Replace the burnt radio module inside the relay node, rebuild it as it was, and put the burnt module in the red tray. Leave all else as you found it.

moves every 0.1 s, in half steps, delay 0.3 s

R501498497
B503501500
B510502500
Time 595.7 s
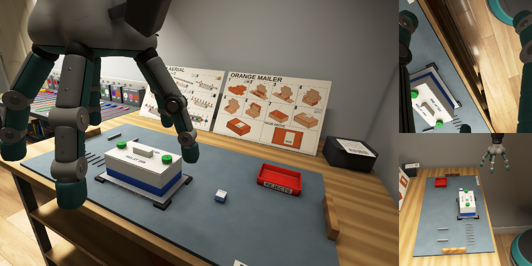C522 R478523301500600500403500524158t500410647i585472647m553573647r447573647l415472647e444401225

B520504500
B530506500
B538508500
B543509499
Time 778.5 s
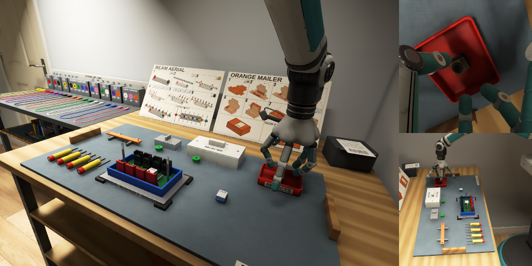C522 R564566363507599508595496468048t500460647i608465634m517523646r484522647l395466636e494454297

Rt500503500
Rt500503500i503499497l497499497
Rt500503500
Rt500487500i501499498m508511500r492511500l496499495
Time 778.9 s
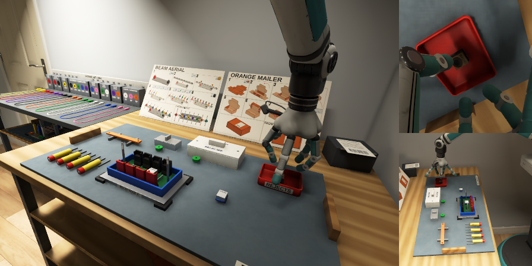C522 R564563363507599508595496468050t500463646i610465632m518525646r482525647l389464631e494452297

Rt500461500i490503508m513518503r487518503l504502504
Rt500463500i478507515m515522503r484522503l516505512
Rt500462495i476508515m516522501r484522501l514505511
Rt500466490i475508513m516522498r484522498l524508514
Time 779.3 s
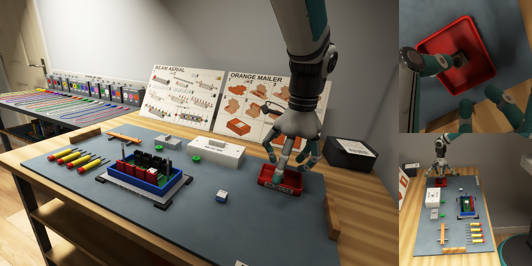C522 R564563363507599508595496468062t500457647i611464630m522530647r478530647l388464630e494452297

Rt500472490i474508509m516522496r484522496l525508512
Rt500480492i474509507m516522493r484522493l526508510
Rt500487494i473509505m516521491r484521491l527508507
Rt500489494i473509502m515521488r485521488l527509504
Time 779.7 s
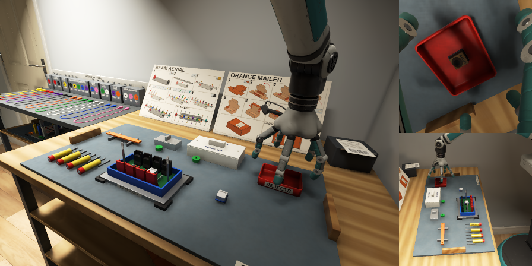C522 R564563363507599508595496468141t500406641i584473647m542557648r458557649l410471645e494452297

Rt500490493i473508499m512516490r488517489l527509502
Ri474508497m509512491r491513490l527509499
Ri476508494m506509494r494508494l525508497
Rt500499499i483506494l519506496
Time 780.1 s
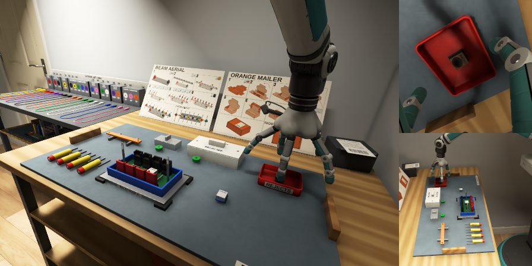C522 R564563363507599508595496468158t500387632i551484653m561583638r439584638l443481655e494452297

R497498497i490503496m501502498l513504495
R492496497500496500500l509503495
R487496494500490500500l506502496
R469498486497474499500
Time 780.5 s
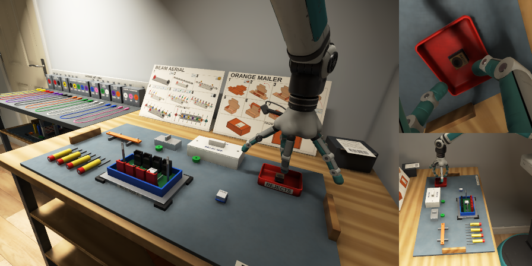C522 R564563363507599508595496468158t500382628i524492647m569595630r431594630l471491652e494452297

R449500479497456497500
R427502470497434497500m501501499
R409504464494418496500
R399506459495410493500
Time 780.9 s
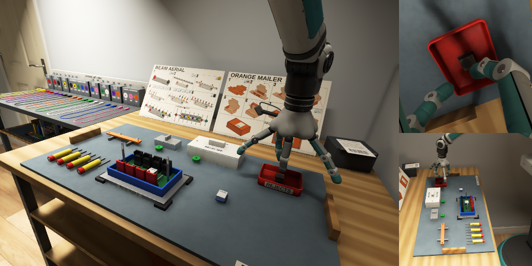C522 R559563361507599508598495483158t500382628i521493647m568593631r431594630l478493647e492449296

R396506458495408493500
R401508459497410493500
R407508463498416494500
R426508468499434496500
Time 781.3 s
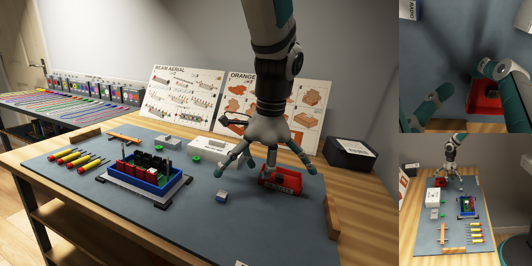C522 R539564353506599508589491544158t500382628i521493647m568594630r431594630l478493647e485435294

R447506478499452498500
R471506485499472498500
R486506492500488500500
R497506497
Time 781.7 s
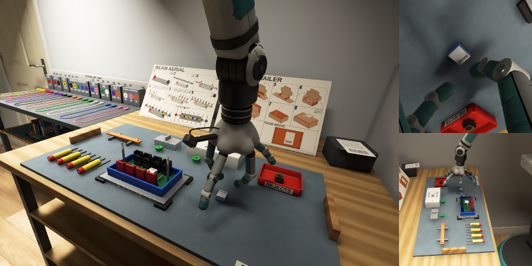C522 R521566346506599511551488585158t500382628i521493647m568594630r431594630l478493647e477425291

R499506498
hold
hold
hold
